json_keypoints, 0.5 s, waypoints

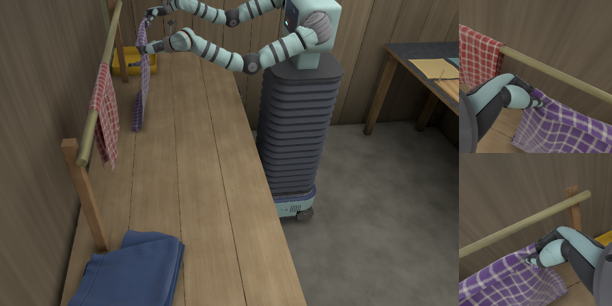R 738 -142 1230, 49 76 -42, 82 -57 -8, 0, tips 14 31 105, 18 42 105, 4 36 104. L 738 137 1227, 48 -77 -42, -82 -56 9, 0, tips 13 -39 105, 19 -43 106, 3 -38 105. Base. Camera 624 1588 1893, -14 -74 -66, -99 15 4
{"right": {"points": [679.0, -233.5, 1280.7, 729.7, -136.2, 1231.1, 746.0, -147.7, 1229.4], "thumb": [13.7, 30.9, 105.3], "index": [18.2, 41.6, 105.3], "middle": [3.8, 36.3, 104.1]}, "left": {"points": [680.8, 229.2, 1277.6, 730.3, 131.5, 1227.6, 746.7, 142.8, 1225.9], "thumb": [13.0, -38.8, 104.8], "index": [19.1, -43.3, 105.9], "middle": [3.3, -37.7, 105.2]}, "base": [0.0, 0.0, 0.000]}

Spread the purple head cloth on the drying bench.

{"right": {"points": [647.4, -234.3, 1256.8, 686.1, -136.3, 1198.4, 702.4, -147.2, 1194.4], "thumb": [18.2, 70.0, 81.6], "index": [14.4, 17.0, 90.7], "middle": [4.6, 26.6, 97.3]}, "left": {"points": [649.7, 231.4, 1255.0, 686.5, 132.9, 1196.4, 703.0, 143.5, 1192.3], "thumb": [18.6, -77.4, 80.3], "index": [13.5, -14.4, 88.5], "middle": [5.3, -24.4, 96.3]}, "base": [0.0, 0.1, 0.000]}
